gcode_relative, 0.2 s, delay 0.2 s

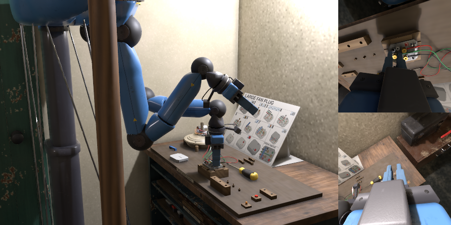R 462 -406 348, 70 -32 -64, -42 -91 0, 14. L 461 -176 81, 0 0 -100, 43 90 0, 15. Base. Camera -318 -1448 638, 40 89 -23, 91 -41 -2

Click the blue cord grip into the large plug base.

T2 G91 G1 X-0.2 Y-0.1 Z2.7
